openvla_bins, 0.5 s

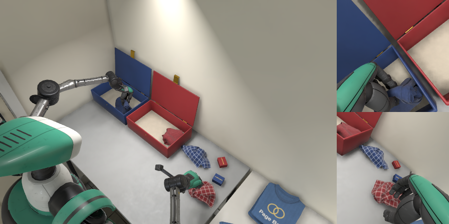R 84 332 1157, 0 69 72, 68 -53 51, 36, tips 15 21 124, 21 72 125, 4 72 126, -13 73 122, -27 75 109. L -252 -55 1574, -16 80 58, -68 35 -65, 8, tips 9 -26 124, 22 -48 125, 7 -50 127, -12 -49 122, -28 -49 109. Base. Camera 1205, -1 -69 -73

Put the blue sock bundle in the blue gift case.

128 128 128 128 128 128 96 128 128 128 128 128 128 128 128 128 128 128 128 128 128 128 132 131 137 128 128 128 0 128 128 128 128 128 128 128 128 128 128 128 128 128 128 128 128 128 128
